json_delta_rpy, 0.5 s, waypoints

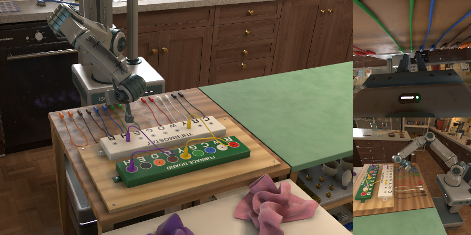R 428 -96 35, -80 -5 -60, 6 -100 0, 22. Base. Camera 1795 -504 770, -79 38 -49, 41 91 5

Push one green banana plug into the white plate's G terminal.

{"arm": {"position": {"x": -4.7, "y": 0.4, "z": -21.8}, "rotation": {"roll": -0.3, "pitch": 2.0, "yaw": 0.0}}}
